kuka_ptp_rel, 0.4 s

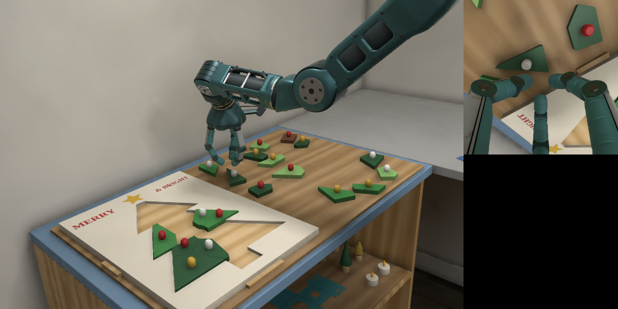R joints -17 40 57 -39 -87 -104, 601 89 84, 0 -1 -100, -50 86 -1, 24, tips 0 -21 152, 18 10 152, -18 10 152. Torso joints 727. Base. Camera -279 785 566, 72 -58 -39, -64 -76 -6

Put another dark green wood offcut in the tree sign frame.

PTP_REL {A1 2.59, A2 1.24, A3 -4.98, A4 0.67, A5 4.95, A6 0.10}
GRIP(24.4)
